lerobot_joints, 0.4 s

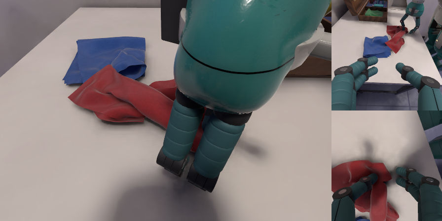R joints 113 37 -108 129 86 -55 -38, 275 -39 23, 1 1 -100, -87 48 0, 35, tips 0 -27 145, 12 26 147, -12 26 146. L joints 57 91 -59 93 153 -70 -2, 417 299 147, -2 -82 -58, -100 2 1, 34, tips 0 26 146, 12 -25 146, -12 -25 147. Torso joints 481. Base. Head 0 49. Camera 186 0 172, 66 0 -75, 0 -100 0
{"right_j1.pos": 112.9, "right_j2.pos": 36.6, "right_j3.pos": -107.8, "right_j4.pos": 128.7, "right_j5.pos": 85.7, "right_j6.pos": -55.4, "right_j7.pos": -38.4, "right_grip.pos": 28, "right_thumb_x.pos": 0.0, "right_thumb_y.pos": -26.6, "right_thumb_z.pos": 145.1, "right_index_x.pos": 11.5, "right_index_y.pos": 25.7, "right_index_z.pos": 146.6, "right_middle_x.pos": -11.5, "right_middle_y.pos": 25.7, "right_middle_z.pos": 146.2, "left_j1.pos": 57.2, "left_j2.pos": 91.1, "left_j3.pos": -59.0, "left_j4.pos": 93.1, "left_j5.pos": 152.6, "left_j6.pos": -70.1, "left_j7.pos": -2.2, "left_grip.pos": 27, "left_thumb_x.pos": 0.0, "left_thumb_y.pos": 26.5, "left_thumb_z.pos": 145.7, "left_index_x.pos": 11.5, "left_index_y.pos": -25.0, "left_index_z.pos": 146.4, "left_middle_x.pos": -11.5, "left_middle_y.pos": -25.2, "left_middle_z.pos": 146.8, "t1.pos": 480.6, "forward.pos": 0.0, "left.pos": 0.0, "turn_left.pos": 0.0, "pan.pos": 0.1, "tilt.pos": 48.7}

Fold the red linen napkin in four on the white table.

{"right_j1.pos": 112.7, "right_j2.pos": 36.9, "right_j3.pos": -107.9, "right_j4.pos": 128.4, "right_j5.pos": 85.8, "right_j6.pos": -55.4, "right_j7.pos": -39.1, "right_grip.pos": 19, "right_thumb_x.pos": 0.0, "right_thumb_y.pos": -20.4, "right_thumb_z.pos": 145.4, "right_index_x.pos": 11.5, "right_index_y.pos": 19.1, "right_index_z.pos": 146.6, "right_middle_x.pos": -11.5, "right_middle_y.pos": 20.7, "right_middle_z.pos": 146.2, "left_j1.pos": 57.2, "left_j2.pos": 91.1, "left_j3.pos": -59.0, "left_j4.pos": 93.1, "left_j5.pos": 152.6, "left_j6.pos": -70.0, "left_j7.pos": -2.2, "left_grip.pos": 27, "left_thumb_x.pos": 0.0, "left_thumb_y.pos": 26.5, "left_thumb_z.pos": 145.6, "left_index_x.pos": 11.5, "left_index_y.pos": -25.7, "left_index_z.pos": 146.4, "left_middle_x.pos": -11.5, "left_middle_y.pos": -25.4, "left_middle_z.pos": 146.9, "t1.pos": 480.6, "forward.pos": -0.1, "left.pos": 0.0, "turn_left.pos": 0.0, "pan.pos": 0.1, "tilt.pos": 48.6}
